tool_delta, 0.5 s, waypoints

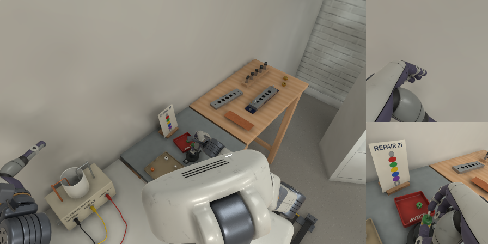R 46 1008 802, -45 87 19, 18 -12 98, 15, tips 17 26 106, 17 68 108, 7 43 72, -10 41 61, -22 40 55. L -386 477 387, 3 3 100, 99 16 -3, 96, tips 15 12 123, 21 -106 124, 4 -106 125, -13 -107 122, -28 -104 102. Base. Camera 1098, 0 73 69, 100 0 0

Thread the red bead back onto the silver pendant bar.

R513466459505503498501t500500501i500500500m500500502r500500504l500500503 L500500500
